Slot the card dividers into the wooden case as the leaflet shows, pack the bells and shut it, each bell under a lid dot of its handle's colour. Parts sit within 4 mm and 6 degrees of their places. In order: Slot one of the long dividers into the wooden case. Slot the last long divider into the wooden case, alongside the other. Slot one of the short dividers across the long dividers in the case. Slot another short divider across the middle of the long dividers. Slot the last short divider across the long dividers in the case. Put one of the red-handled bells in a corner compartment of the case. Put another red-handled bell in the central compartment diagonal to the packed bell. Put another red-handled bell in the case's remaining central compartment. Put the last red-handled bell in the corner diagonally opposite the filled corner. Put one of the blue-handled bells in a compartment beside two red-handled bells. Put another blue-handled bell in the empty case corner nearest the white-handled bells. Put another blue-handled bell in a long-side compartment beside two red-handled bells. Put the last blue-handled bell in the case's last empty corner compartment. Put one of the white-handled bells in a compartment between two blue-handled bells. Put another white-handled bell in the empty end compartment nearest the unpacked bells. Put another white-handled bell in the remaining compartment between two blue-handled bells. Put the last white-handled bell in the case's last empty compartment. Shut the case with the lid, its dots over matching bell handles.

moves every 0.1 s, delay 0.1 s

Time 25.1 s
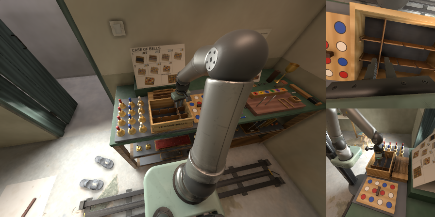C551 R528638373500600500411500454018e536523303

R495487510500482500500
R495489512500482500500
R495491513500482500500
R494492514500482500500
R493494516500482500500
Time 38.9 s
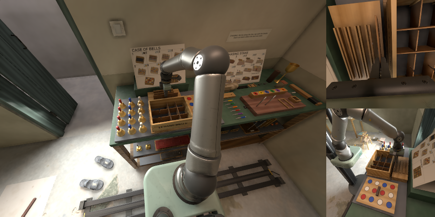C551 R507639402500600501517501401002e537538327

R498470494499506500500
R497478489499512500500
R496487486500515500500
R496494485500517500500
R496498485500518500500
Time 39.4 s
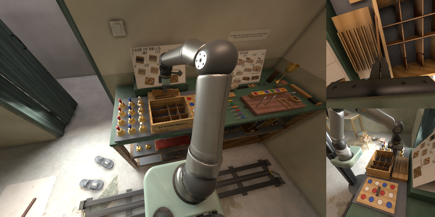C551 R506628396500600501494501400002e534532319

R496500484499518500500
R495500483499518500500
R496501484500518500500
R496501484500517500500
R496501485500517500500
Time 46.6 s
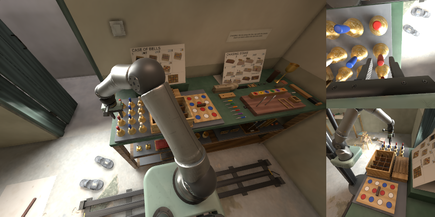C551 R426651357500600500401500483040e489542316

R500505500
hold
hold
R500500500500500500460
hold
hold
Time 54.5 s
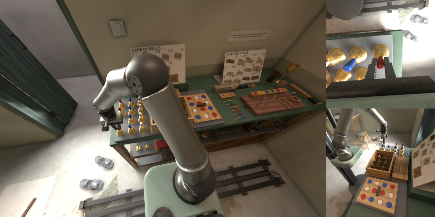C551 R430652338500600500401500483016e492535307

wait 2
R500491500
R500480500
R502465501
R505454503
R513452506
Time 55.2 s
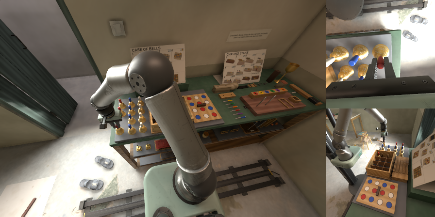C551 R431640338500600500401500483016e498529302

R522457509
R533467514
R542479517
R547490519
R548497520
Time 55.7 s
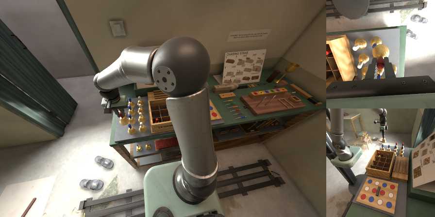C551 R448622345499600500401499483016e512522294

R548500521
R549501521
R549500520
R549500520
R548501520
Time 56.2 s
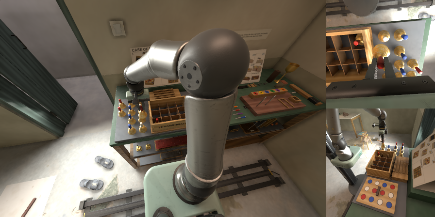C551 R475622356499600500401499483016e521519291

R548501520
R548500520
R545500519
R535500515
R522500509
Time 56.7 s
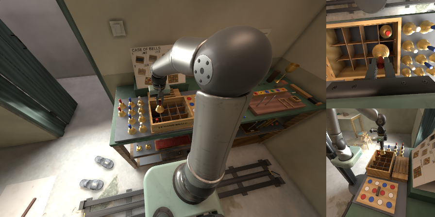C551 R499623365499600500401499483016e526519292

R510500504
R503500502
hold
hold
R500509499
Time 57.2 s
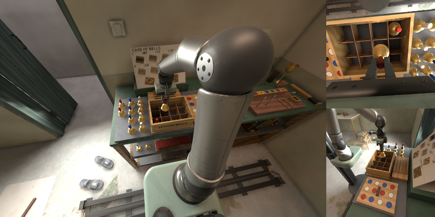C551 R505623368500600500401500483016e527519293

R500520499
R500532500
R500541500
R500544500
R500540500
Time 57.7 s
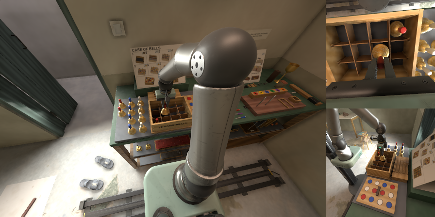C551 R505639368500600499401500483016e525523303

R501527499
R500513500
R500505500
hold
hold
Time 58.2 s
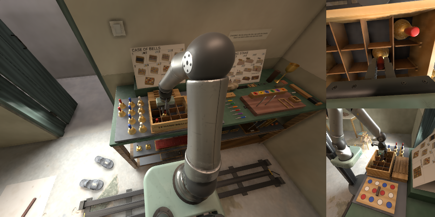C551 R505649368500600500401500483016e524525308

R500500500500500500510
hold
hold
hold
R500496500
R500487500
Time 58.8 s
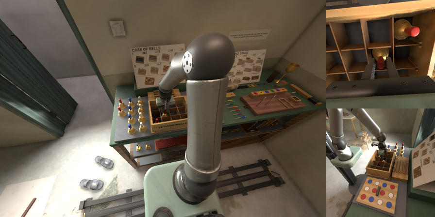C551 R505649368500600500401500483026e524525308

R498475500
R495464500
R484466501
R468480503
R456493505500500500514
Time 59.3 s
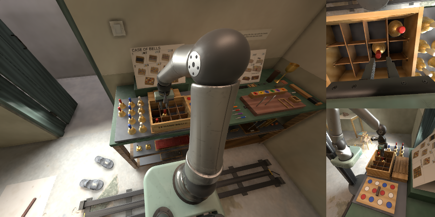C551 R500634368500600500401500483026e524522300

R451499505
R449502505
R448504505
R448503505
R449503505
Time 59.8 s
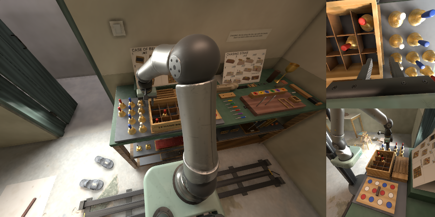C551 R472634371500600500401500483040e513528309

R449503505
R449504506e476518517
R449505505e475520517
R449506505
R450507505
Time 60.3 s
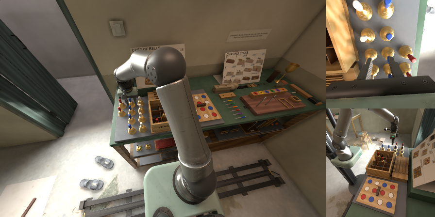C551 R444636375500600500401500483040e498538318

R452510505
R461513504
R475514502
R488510502
R495504501
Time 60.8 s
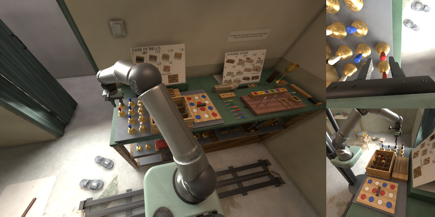C551 R424642377500600500401500483040e487548322

R499501500
hold
hold
R501509500
R501519500
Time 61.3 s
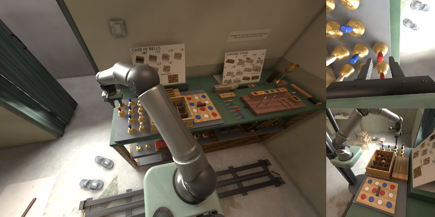C551 R423643377500600500401500483040e486549323

R501520500
R500516500
R500509500
hold
hold
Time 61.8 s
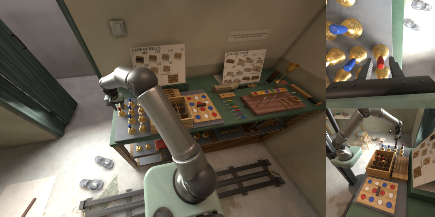C551 R423652377500600500401500483040e484552324

R500500500500500500460
R500500500
hold
hold
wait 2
R500490500
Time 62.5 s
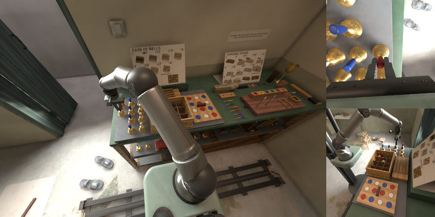C551 R423652377500600500401500483016e484552324

R500478500
R502463500
R507453499
R517450499
R528456499
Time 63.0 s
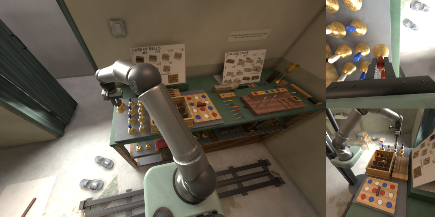C551 R425634377500600500401500483016e491543319

R540469498
R549481497
R554492497
R555498497
R554500497
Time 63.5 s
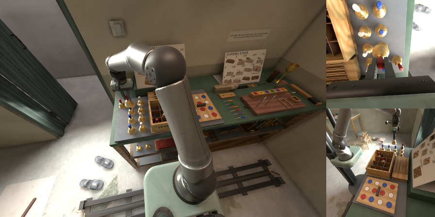C551 R450622375499600500401499483016e507530310

R554500497
R555500497
R555500498
R555500497
R554501497
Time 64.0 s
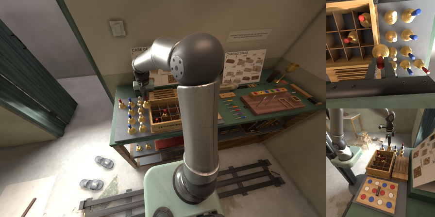C551 R481622373499600500401499483016e520523301

R555500497
R555500498
R554500497
R551500497
R540500498
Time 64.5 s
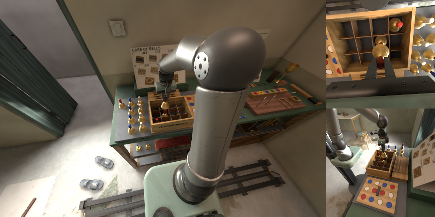C551 R511623371499600500401499483016e529519293

R526500499
R512500500500500499500
R504500500
hold
hold
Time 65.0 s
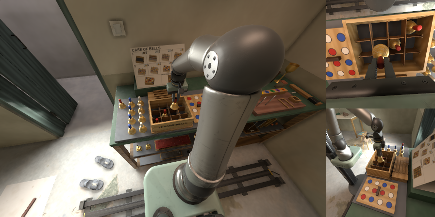C551 R521623370500600500401500483016e530519293

R500509500
R500520500
R500532500
R500541500
R500544500
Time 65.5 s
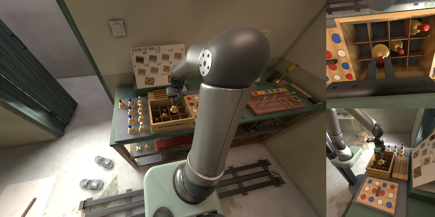C551 R521636371500600500401500483016e530522300

R500540500
R500527499
R500513500
R500504500
R500501500
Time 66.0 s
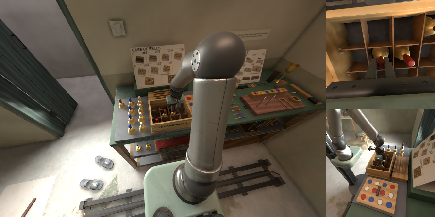C551 R521649371500600500401500483016e529525308

hold
hold
R500500500500500500510
hold
R500499500
R500492500
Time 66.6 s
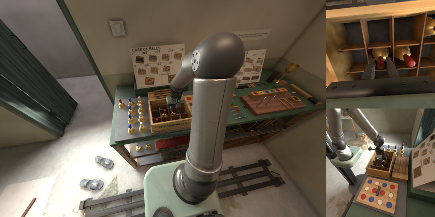C551 R521649371500600500401500483026e529525308

R499482500
R497469501
R491462502
R477471505
R463486509500500500514
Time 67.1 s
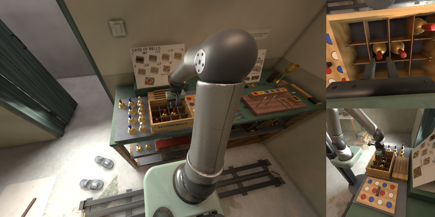C551 R519637371500600500401500483026e529522301

R454497512
R451501512
R450503512
R450503512
R450502512
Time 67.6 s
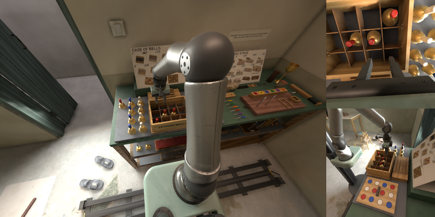C551 R492634378500600500401500483040e519526309

R451502512
R451503512
R450503512
R450502512
R451502512
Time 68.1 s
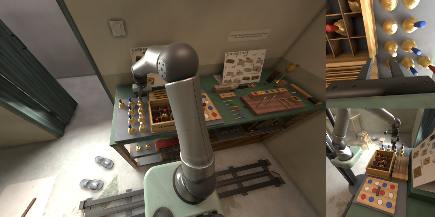C551 R464635385500600500401500483040e506536318

R451503512
R450504512
R450505512
R451506512
R452509512
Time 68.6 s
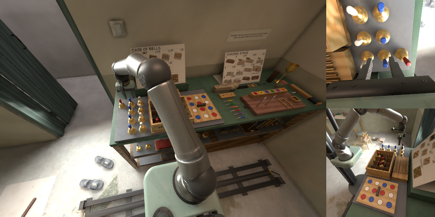C551 R439637392501600500401500483040e493547326

R456511511
R469513508
R482512504
R493507502
hold
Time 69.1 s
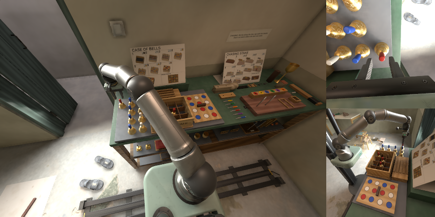C551 R419643396501600500401500483040e479566332

hold
R500500500
R500502500
R500510500
R500518500
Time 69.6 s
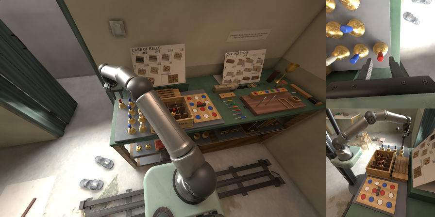C551 R419644397500600500401500483040e479567332

R501520500
R501516500
R500508500
hold
R500500500
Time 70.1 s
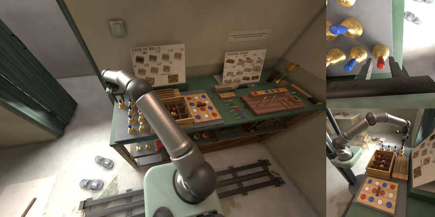C551 R419652397500600500401500483040e479569333

R500500500500500500460
hold
hold
hold
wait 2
R500491500
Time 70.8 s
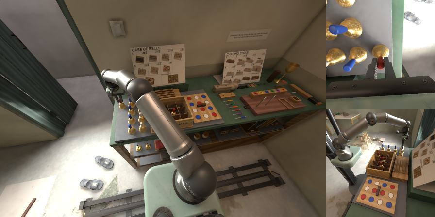C551 R419652397500600500401500483016e479569333

R500480500
R502465500
R505455500
R514452500
R524456499
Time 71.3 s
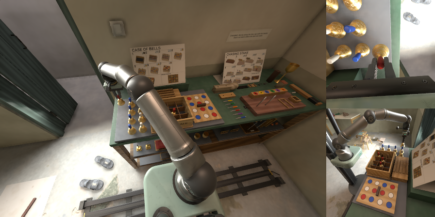C551 R421635397500600500401500483016e482561330

R536466498e529467493
R544478497e533466492
R550489498
R551496497
R552499497
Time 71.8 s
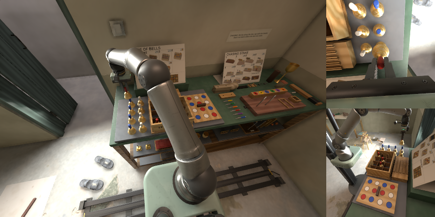C551 R441622395500600500401500483016e496546325

R552500497
R552500497
R552500497
R552500497
R552500498
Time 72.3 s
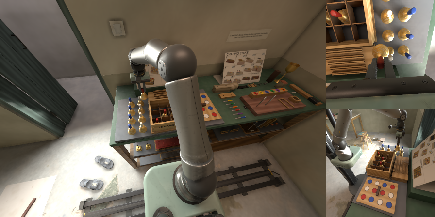C551 R473622393500600500401500483016e514532317

R552500498
R552500497
R552500497
R552500497
R552500498
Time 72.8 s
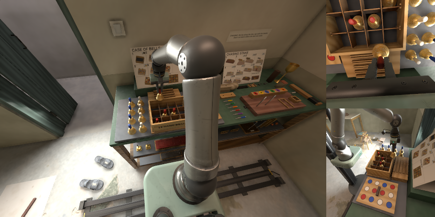C551 R499622391500600500401500483016e523528312

R552500498
R551500497
R549500497
R538500498
R524500499
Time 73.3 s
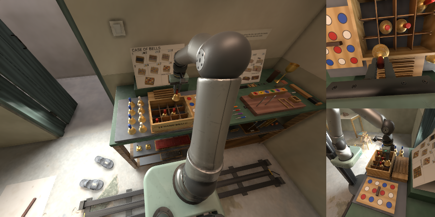C551 R528623390500600500401500483016e532525308

R511500500
R503500500
hold
hold
R500509500
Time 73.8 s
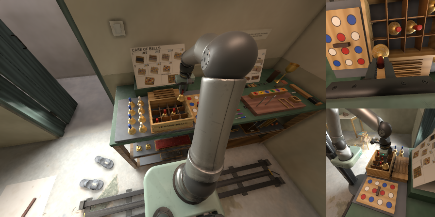C551 R534623389500600500401500483016e534525308

R500520500
R500532500
R500541500
R500544500
R500540500
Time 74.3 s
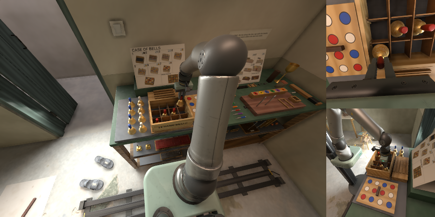C551 R534641389500600500401500483016e534529316

R500527500
R500513499
R500504499
hold
hold
R500500500500500500510
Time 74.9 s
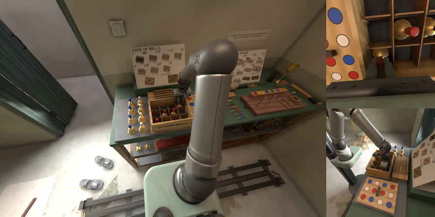C551 R534649389500600500401500483016e535532320

hold
hold
hold
R500495500
R500487500
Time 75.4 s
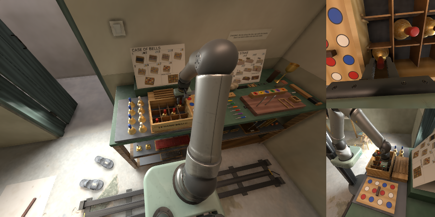C551 R534649389500600500401500483026e535532320

R497475501
R493464501
R482466501
R467480503
R455493505499500500514
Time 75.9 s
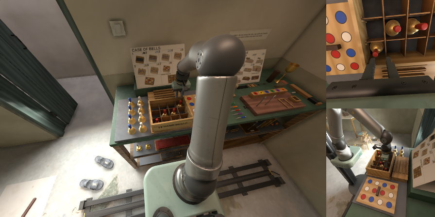C551 R528634390500600500401500483026e533528313

R449500505
R447502504500500500500
R447503505
R448503505
R448503505
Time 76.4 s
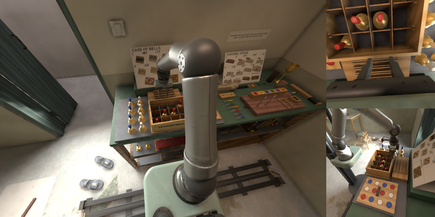C551 R497634393500600500401500483040e521532318

R448503505
R447503505
R447502505
R447502505
R448503505
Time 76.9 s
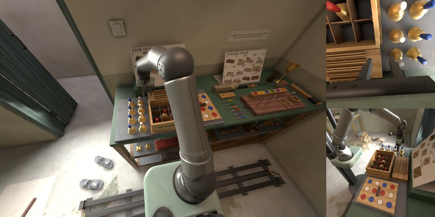C551 R468636396500600500401500483040e507540324

R448505505
R449507505
R450510505
R459513504
R474514502
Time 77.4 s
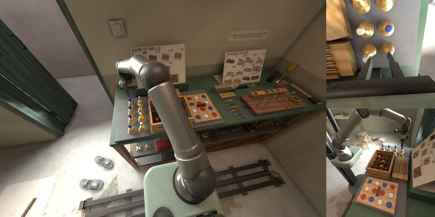C551 R441640399501600499401500483040e492553331

R488511501
hold
hold
R501500500
hold
